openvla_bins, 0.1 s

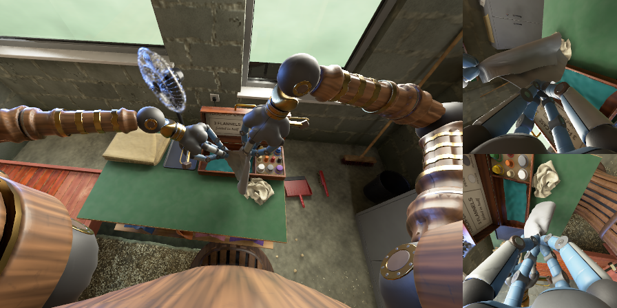R 66 -16 597, -25 50 83, -62 58 -53, 0, tips 0 -10 180, 10 1 179, 0 10 178, -11 3 180. L -34 -6 707, 76 35 55, -47 88 8, 0, tips 0 10 181, 11 3 184, 0 -9 183, -10 0 183. Camera 1708, 0 -53 -85

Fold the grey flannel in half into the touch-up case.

130 131 129 127 127 132 0 128 128 128 128 128 128 128 128 128 128 128 128 125 126 122 128 122 134 0 128 128 128 128 128 128 128 128 128 128 128 128
